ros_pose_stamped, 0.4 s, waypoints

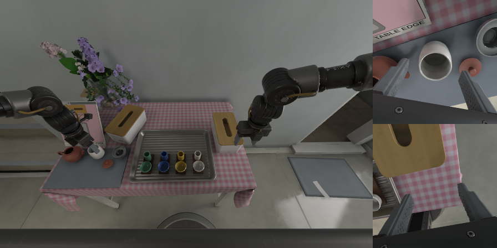R 450 -257 162, 0 0 -100, 4 -100 0, 68. L 467 461 95, 0 0 -100, -50 -87 0, 78. Base. Head 0 50. Camera 127 0 671, 64 0 -77, 0 -100 0
right_pose: {position: {x: 0.4504, y: -0.2570, z: 0.1618}, orientation: {x: -1.000, y: -0.019, z: 0.002, w: 0.001}}
right_gripper: {position: 0.0683}
left_pose: {position: {x: 0.4669, y: 0.4614, z: 0.0946}, orientation: {x: -0.966, y: 0.258, z: 0.001, w: 0.000}}
left_gripper: {position: 0.0777}
base: {forward: 0.0000, left: 0.0000, turn_left: 0.000}
head: {pan: 0.000, tilt: 0.871}

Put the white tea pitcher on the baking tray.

right_pose: {position: {x: 0.4506, y: -0.2568, z: 0.1617}, orientation: {x: -1.000, y: -0.019, z: 0.002, w: 0.001}}
left_pose: {position: {x: 0.4665, y: 0.4617, z: 0.0389}, orientation: {x: -0.966, y: 0.258, z: 0.001, w: 0.001}}
head: {pan: 0.001, tilt: 0.872}
